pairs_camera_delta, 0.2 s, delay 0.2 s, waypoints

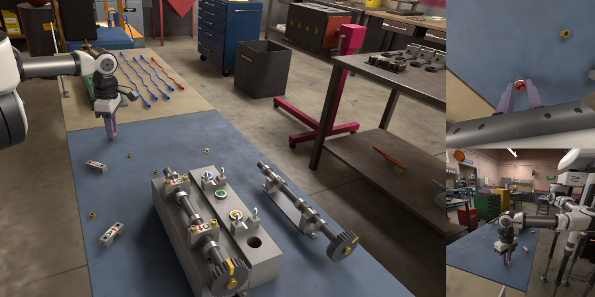R -351 -53 1001, -6 85 52, 3 52 -85, 24. Base. Camera 530, 6 -85 -52

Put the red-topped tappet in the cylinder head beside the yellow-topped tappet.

position x=+24 y=-17 z=-39 rotation rx=-0.8 ry=+12.1 rz=+7.4 grip=-24
